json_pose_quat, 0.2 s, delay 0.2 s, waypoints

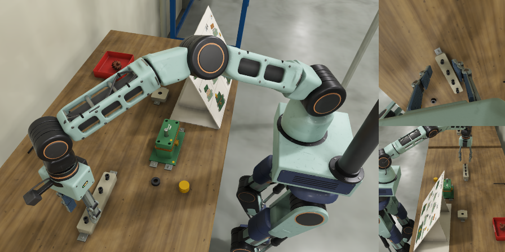R 581 374 90, 0 0 -100, 98 -21 0, 64. Base. Camera 254 703 822, 12 -68 -72, -98 -21 3
{"arm": {"position": [0.581, 0.374, 0.090], "rotation": [0.000, 0.777, 0.630, -0.001], "gripper": 0.064}, "base": [0.000, 0.000, 0.000]}

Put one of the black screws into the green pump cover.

{"arm": {"position": [0.582, 0.374, 0.087], "rotation": [0.000, 0.772, 0.635, 0.004]}}
